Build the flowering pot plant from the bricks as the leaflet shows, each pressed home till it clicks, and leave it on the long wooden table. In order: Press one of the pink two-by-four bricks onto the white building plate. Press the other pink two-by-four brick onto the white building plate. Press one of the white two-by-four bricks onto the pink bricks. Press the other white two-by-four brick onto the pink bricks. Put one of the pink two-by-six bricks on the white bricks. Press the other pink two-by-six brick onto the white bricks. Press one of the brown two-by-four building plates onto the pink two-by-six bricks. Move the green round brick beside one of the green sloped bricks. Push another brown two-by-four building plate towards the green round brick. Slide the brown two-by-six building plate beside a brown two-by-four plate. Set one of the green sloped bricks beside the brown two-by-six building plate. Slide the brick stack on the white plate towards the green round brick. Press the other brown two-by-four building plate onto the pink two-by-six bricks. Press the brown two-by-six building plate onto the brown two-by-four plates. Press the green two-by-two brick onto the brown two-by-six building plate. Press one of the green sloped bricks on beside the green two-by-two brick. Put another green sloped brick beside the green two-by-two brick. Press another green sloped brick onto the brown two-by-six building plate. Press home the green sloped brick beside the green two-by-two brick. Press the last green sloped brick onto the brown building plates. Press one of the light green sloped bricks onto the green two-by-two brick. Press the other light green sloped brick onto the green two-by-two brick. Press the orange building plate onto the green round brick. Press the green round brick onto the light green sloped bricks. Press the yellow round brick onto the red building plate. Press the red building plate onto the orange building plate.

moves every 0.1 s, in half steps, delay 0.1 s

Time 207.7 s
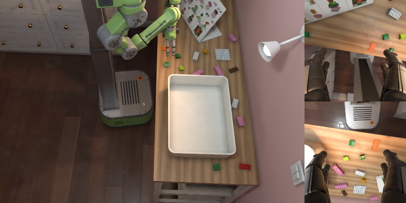C562 R533862549500600500487500599126t518426647i518574647m482574647r482426647e471827511 L540851609500600500513500401126t518574647i518426647m482426647r482574647e469815615

hold
R517498492500504500500 L516494496500504496500
R546496479500512500500e522490520 L545488490499512492500
R573492467500518500500 L569482483501518486500
R588492457500524500500 L582480480502524482500
R594492451500530498500 L586480477504528478500
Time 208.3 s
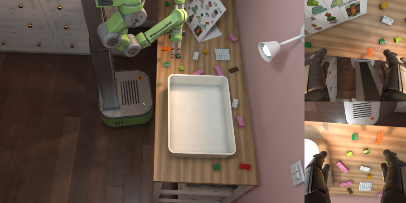C562 R544861544499600500497500600126t518426647i518574647m482574647r482426647e476825515 L551849606507600500503500400126t518574647i518426647m482426647r482574647e475816614

R593490447500532498500 L584478480504530476500
R587490443500534498500 L578476480504532476500
R583490442498536498500 L576476480505532473500e537506492
R578492438498538498500 L576478478507532473500
R576492434498538498500 L576478480509532473500
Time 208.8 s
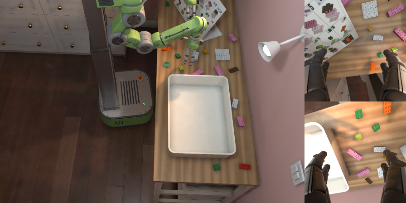C562 R570859527499600500531500595126t518426647i518574647m482574647r482426647e499823519 L576843600529596500473508404126t518574647i518426647m482426647r482574647e491818611

R574492430500538498500 L578478480511530473500
R571492429500538498500 L578480480511530473500
R569492425498538498500 L580482480512528475500
R565492421498538496500 L582482480514526475500
R562492419498538496500 L584490480512524477500
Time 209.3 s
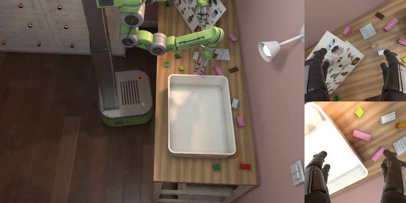C562 R588858509499600500559500581126t518426647i518574647m482574647r482426647e514821515 L597838595547588499454524415126t518574647i518426647m482426647r482574647e499819609

R562494417500536498500 L586506479510520479500
R562496419500534498500 L593514481509514485500
R562496417498532498500 L599514482
R562500419498530498500 L585516488
R559504424498526496500 L556524493
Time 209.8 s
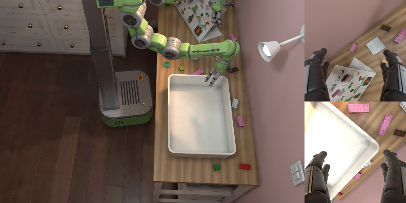C562 R605857487499600501581501558126t518426647i518574647m482574647r482426647e532818505 L622840590556583499447536423126t518574647i518426647m482426647r482574647e514816605

R546510439498520496500 L526522497
R530518459500512496500
R514514479500506496500
R503506494
hold
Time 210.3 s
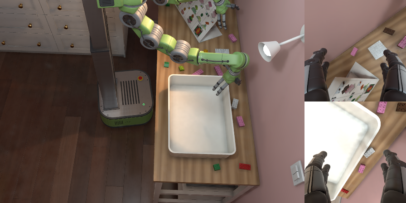C562 R615861474500600501588500547126t518426647i518574647m482574647r482426647e543814497 L628844589557582499447536423126t518574647i518426647m482426647r482574647e519815605

hold
hold
hold
R494498505
R492496505
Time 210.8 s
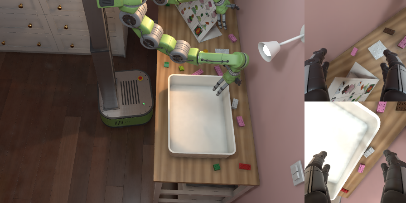C562 R615862474500600500588500547126t518426647i518574647m482574647r482426647e543814497 L628844589557582499447536423126t518574647i518426647m482426647r482574647e519815605

L494498503
hold
R498496502
hold
L498498502
B500500496
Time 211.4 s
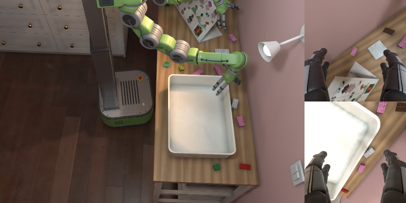C562 R615861474500600500588500547126t518426647i518574647m482574647r482426647e542814497 L627844589557582499447536423126t518574647i518426647m482426647r482574647e519815605

B500500491
B499499484
B499499478
B499499471
B499499466
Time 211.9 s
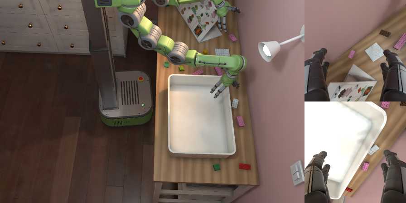C562 R611861467500600500590500543126t518426647i518574647m482574647r482426647e539814493 L628844581557582496444536425126t518574647i518426647m482426647r482574647e520815601

B498499460
B498499454
B498498449
B498498444
B498498439
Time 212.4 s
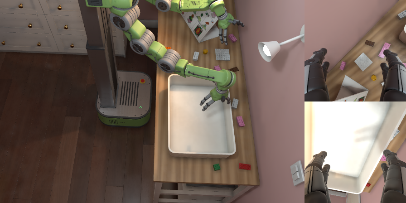C562 R590861440500600500596500526126t518426647i518574647m482574647r482426647e522814477 L628844549555582486431536437126t518574647i518426647m482426647r482574647e526815587

B498498435
B497498431
B497498427
B497497424
B497497421
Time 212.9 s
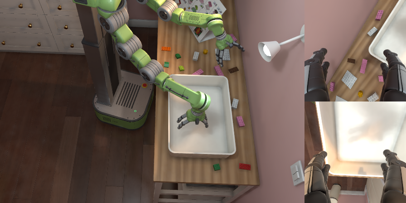C562 R558862412500600500600500504126t518426647i518574647m482574647r482426647e502814464 L619844509551582474419536454126t518574647i518426647m482426647r482574647e528815571

B497497418
B497498417
B496497416
B496497414
B497497413
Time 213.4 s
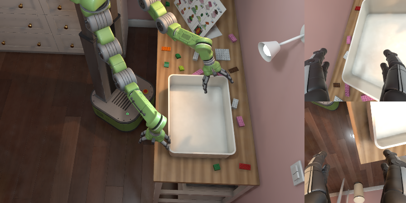C562 R506862386500600500596500474126t518426647i518574647m482574647r482426647e468814453 L593844461541582460409536480126t518574647i518426647m482426647r482574647e525815547

B497498414
B496497414
B496497416
B497498417
B497498418
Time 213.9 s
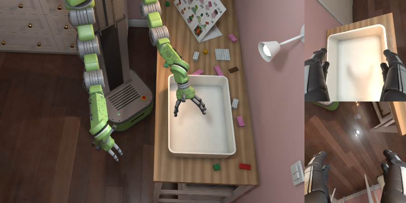C562 R445861378500600500583500444126t518426647i518574647m482574647r482426647e431814453 L552844421526582449407536510126t518574647i518426647m482426647r482574647e514815524

B497497421
B497497424
B497498427
B497498430
B498498434
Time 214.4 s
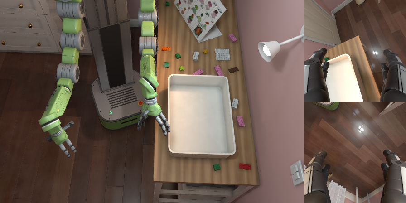C562 R390861387500600500563500423126t518426647i518574647m482574647r482426647e398814463 L505844397510582444414536537126t518574647i518426647m482426647r482574647e499815507

B498498439
B498498444
B498498449
B498499454
B498499460
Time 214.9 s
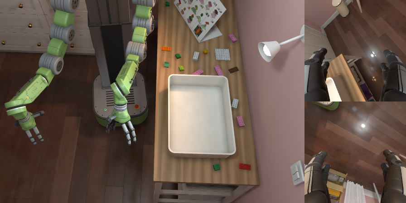C562 R348861406500600500543500410126t518426647i518574647m482574647r482426647e373814479 L462844389497582443426536556126t518574647i518426647m482426647r482574647e482815496

B499499465
B499499471
B499499478
B499499484
B500500490
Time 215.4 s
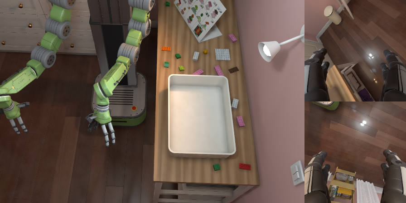C562 R332861418500600500533500406126t518426647i518574647m482574647r482426647e366814486 L444844389491582444432536564126t518574647i518426647m482426647r482574647e475815494

hold
B507505500
B517514500
B528523500
B536530500
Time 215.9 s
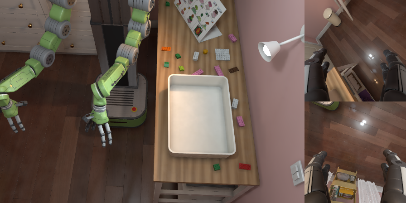C562 R332861417501600499531499405126t518426647i518574647m482574647r482426647e369814481 L443843385490582443433537565126t518574647i518426647m482426647r482574647e479815486

B542535500
B545537500
B544536500
B539532499
B532527499
